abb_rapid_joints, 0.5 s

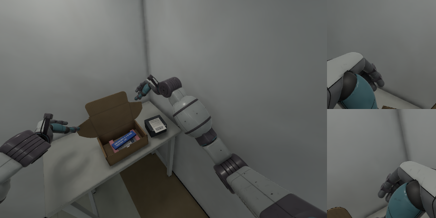R joints 52 17 -24 98 35 -62 58, 830 5 274, 17 75 -64, 98 -18 5, 46, tips 21 25 153, 30 91 155, 6 92 154. L joints 29 61 -24 128 13 -72 124, 669 348 235, 63 -37 -68, -51 -86 0, 58, tips 21 -19 153, 30 -97 155, 5 -98 154. Torso joints 526. Base. Camera 163 -17 710, 75 -15 -65, -20 -98 0
T_ROB_R: MoveAbsJ [51.7,16.7,-24.2,98.2,35.5,-61.5,58.0], vmax, fine, tool0;
T_ROB_R: g_MoveTo 45.9;
T_ROB_R: Set_thumb [21.3,25.0,153.3];
T_ROB_R: Set_index [29.8,90.9,154.7];
T_ROB_R: Set_middle [5.8,91.7,154.4];
T_ROB_L: MoveAbsJ [29.1,61.1,-23.7,127.9,12.8,-71.6,124.3], vmax, fine, tool0;
T_ROB_L: g_MoveTo 58.3;
T_ROB_L: Set_thumb [21.5,-18.9,153.2];
T_ROB_L: Set_index [29.7,-97.0,154.6];
T_ROB_L: Set_middle [5.3,-98.1,154.5];
Set_torso [525.7];
Set_base [0.0,0.0,0.0];

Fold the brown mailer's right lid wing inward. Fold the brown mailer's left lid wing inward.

T_ROB_R: MoveAbsJ [53.0,17.9,-24.9,93.4,39.7,-61.5,53.5], vmax, fine, tool0;
T_ROB_R: g_MoveTo 45.7;
T_ROB_R: Set_thumb [21.4,24.8,153.3];
T_ROB_R: Set_index [29.8,91.0,154.8];
T_ROB_R: Set_middle [5.8,91.9,154.4];
T_ROB_L: MoveAbsJ [29.2,61.1,-23.7,127.8,12.9,-71.6,124.3], vmax, fine, tool0;
T_ROB_L: g_MoveTo 58.6;
T_ROB_L: Set_index [29.7,-97.1,154.6];
T_ROB_L: Set_middle [5.3,-97.9,154.4];
Set_base [0.0,-0.1,0.0];
